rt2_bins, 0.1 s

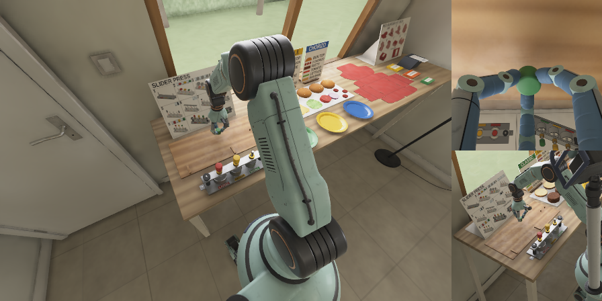R 542 -75 66, 0 0 -100, 54 84 0, 21, tips 0 -16 145, 17 10 145, -17 10 145. Base. Head -30 55. Camera 35 174 670, 50 -29 -82, -50 -87 0

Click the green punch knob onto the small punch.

0 110 125 136 128 128 128 193 128 128 128 128 128 128 128 128 128 128 128 128 128 128
